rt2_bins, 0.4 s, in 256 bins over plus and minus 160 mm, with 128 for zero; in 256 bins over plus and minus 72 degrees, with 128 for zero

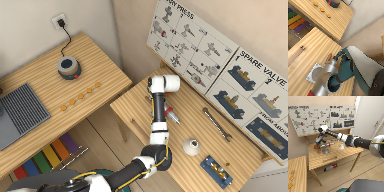R 451 -528 1000, -16 -9 -98, 85 49 -19, 62, tips 14 -10 123, 16 90 126, 6 44 71, -10 40 62, -21 39 56. Base. Camera -17 -376 1968, 45 -9 -89, -19 -98 0

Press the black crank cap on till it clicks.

0 128 129 137 128 128 128 77 128 127 128 128 128 128 128 128 128 128 128 128 128 128 129 128 128 128
